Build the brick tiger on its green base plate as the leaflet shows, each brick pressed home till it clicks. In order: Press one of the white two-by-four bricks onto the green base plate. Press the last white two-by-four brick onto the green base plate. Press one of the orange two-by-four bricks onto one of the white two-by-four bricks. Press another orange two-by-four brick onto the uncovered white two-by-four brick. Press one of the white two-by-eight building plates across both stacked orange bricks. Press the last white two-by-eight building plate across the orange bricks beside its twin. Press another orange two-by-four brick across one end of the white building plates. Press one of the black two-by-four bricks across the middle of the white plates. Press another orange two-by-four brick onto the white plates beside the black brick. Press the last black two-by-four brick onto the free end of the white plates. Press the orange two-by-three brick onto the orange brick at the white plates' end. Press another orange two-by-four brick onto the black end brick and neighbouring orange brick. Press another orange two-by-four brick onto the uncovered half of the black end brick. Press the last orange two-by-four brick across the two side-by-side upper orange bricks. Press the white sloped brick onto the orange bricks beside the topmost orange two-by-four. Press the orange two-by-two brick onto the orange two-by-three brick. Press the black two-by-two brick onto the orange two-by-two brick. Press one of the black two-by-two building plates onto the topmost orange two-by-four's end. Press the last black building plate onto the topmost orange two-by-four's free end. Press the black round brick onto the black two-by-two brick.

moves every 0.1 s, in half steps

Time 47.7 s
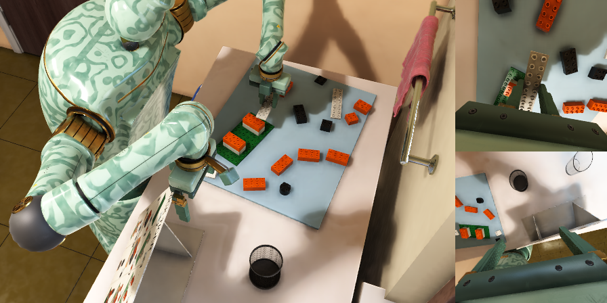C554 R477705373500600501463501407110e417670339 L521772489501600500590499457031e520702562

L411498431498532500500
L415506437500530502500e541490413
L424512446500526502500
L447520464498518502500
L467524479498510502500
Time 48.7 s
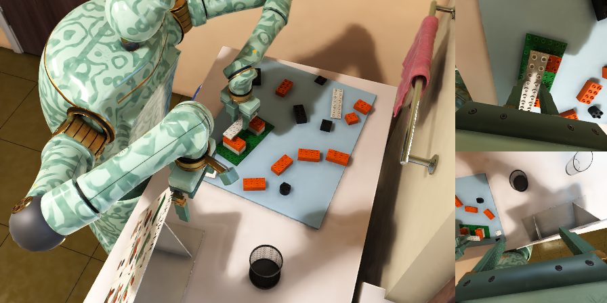C554 R477705373500600501463501407110e416671339 L501777475501600500577499436031e530703538

L496512500
L496510500500498502500
L498506500
L500504500500500500500
L498502500
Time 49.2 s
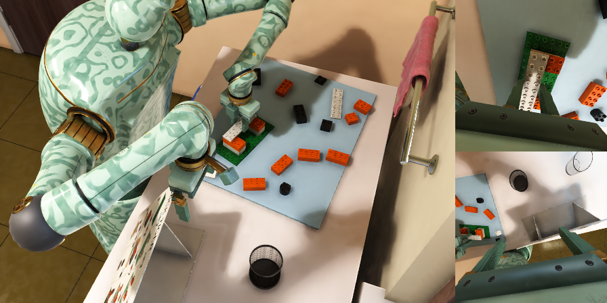C554 R477705373500600501463501407110e416671339 L501780475500600500578500437031e530705537

L500500500
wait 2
L500500502
hold
L498502502
L498504500
L498508500
L498514500
L498520500
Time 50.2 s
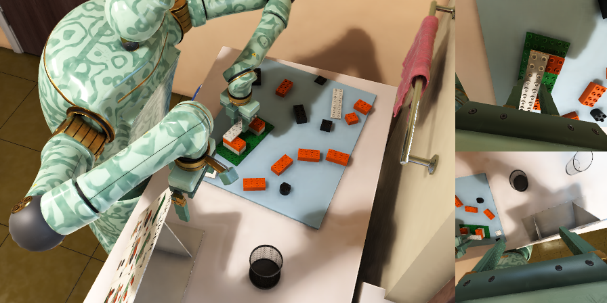C554 R477705373500600501463501407110e417671339 L501780475501600500578499437031e530705538

L498526502
L498530502
hold
hold
hold
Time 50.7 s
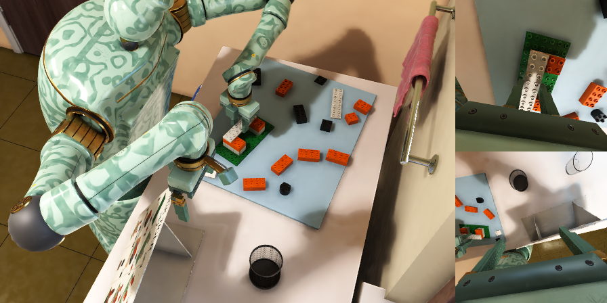C554 R476705373500600501463501407110e417671339 L501781475501600500578499437031e530706538

L498514500
L498502500502500502510
L498500500502500502509
hold
L498498502
